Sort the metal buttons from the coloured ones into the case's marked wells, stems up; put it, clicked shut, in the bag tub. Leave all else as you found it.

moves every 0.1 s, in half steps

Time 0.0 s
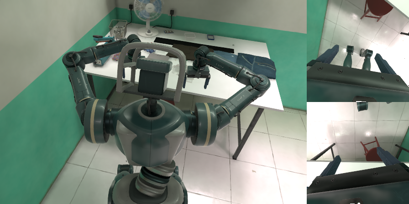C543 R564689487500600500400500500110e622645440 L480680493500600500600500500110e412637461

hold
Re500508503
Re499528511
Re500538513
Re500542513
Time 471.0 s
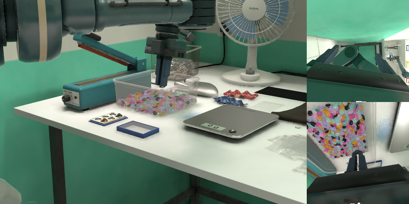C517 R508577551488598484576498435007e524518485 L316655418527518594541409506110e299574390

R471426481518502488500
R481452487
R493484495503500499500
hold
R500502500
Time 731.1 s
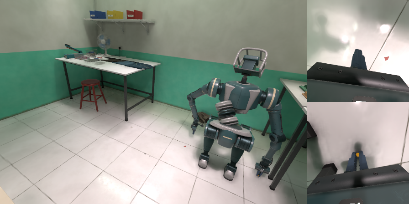C526 R773810498500600500414500552010e759682488 L642787626500600500456500410000e615662628

R500490500
R500482500
R500476500
R501482498
hold
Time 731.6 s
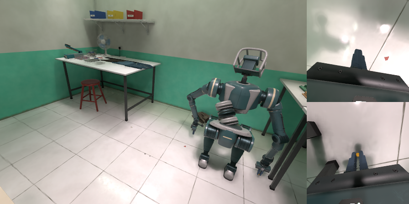C526 R773805497500600500414500552010e759679481 L642787626500600500456500410000e615662628

hold
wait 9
B499501500
B497503501
B495506501
B493508502
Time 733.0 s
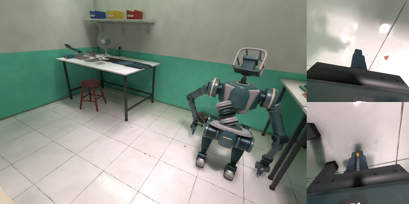C526 R772806497500600500414500552010e757679481 L640787625500600500456500410000e614662628

B490510503
B488513503
B486515503
B484517504
B482519505
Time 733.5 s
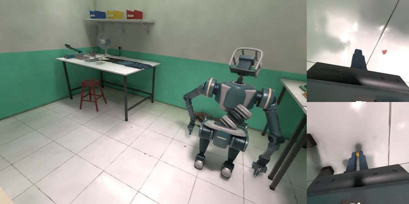C526 R762806496500600500414500551010e748679480 L629787623500600500458500409000e603662625

B481521505
B479524506
B476526507
B474527507
B473528507
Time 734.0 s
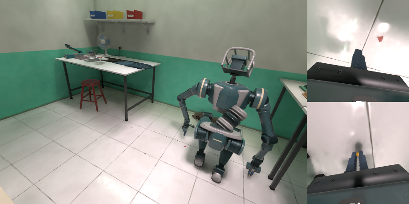C526 R746806494500600500413500549010e732679477 L610787618500600500460500409000e584662619

B472530507
B471532508
B469534508
B468535508
B466536509
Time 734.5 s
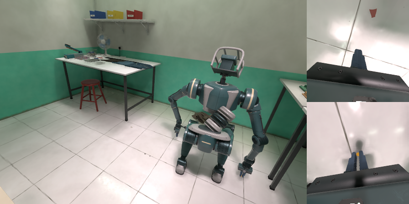C526 R724806491500600500411500546010e710679474 L584787610500600500462500407000e558662611

B466536509
B465537509
B464538509
B463539510
B463540510
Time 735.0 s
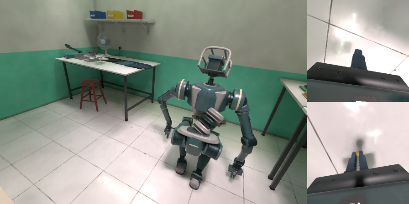C526 R701806487500600500410500543010e685679468 L558787601500600500465500406000e528662600

B463540510
B462541510
B462541510
B462540510
B462540510
